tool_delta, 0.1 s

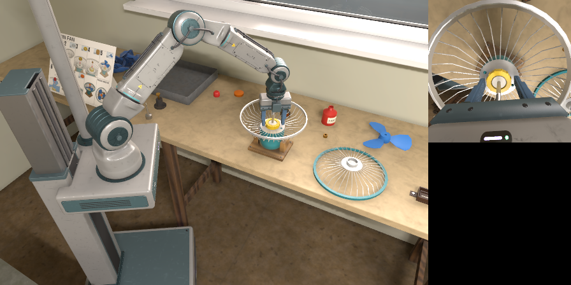R 187 851 1067, 0 100 0, 100 0 4, 64. Base. Camera 1753, -3 66 75, 100 5 0

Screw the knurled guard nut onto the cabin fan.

R499500500500500446500 B500500500
